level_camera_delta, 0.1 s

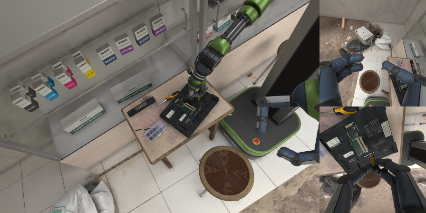R 53 791 476, 6 100 4, 87 -7 49, 1, tips 0 -8 145, 12 13 146, -12 6 146. L 148 373 96, -65 64 -40, -52 -1 85, 38, tips 0 28 129, 12 -27 130, -12 -27 130. Camera 1608, -16 87 46, 98 18 0

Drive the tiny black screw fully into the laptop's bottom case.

R500502500500500500499t500508497i500489496m500496499 L500500500500500500499t500500500i500500500m500500500
